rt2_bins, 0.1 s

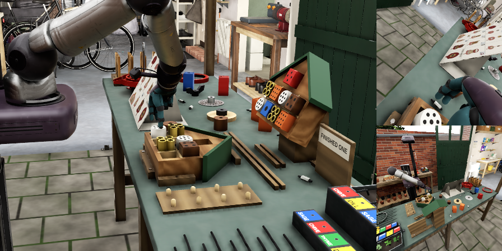R 400 204 119, -1 1 -100, -6 100 1, 67, tips 15 5 124, 24 87 126, 6 87 125, -10 42 59, -21 39 53. Base. Camera 158 -1192 561, 23 92 -31, 97 -23 2

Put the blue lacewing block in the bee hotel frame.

0 120 128 132 128 128 128 62 128 128 128 128 128 128 128 128 128 128 127 130 128 128 128 128 128 128
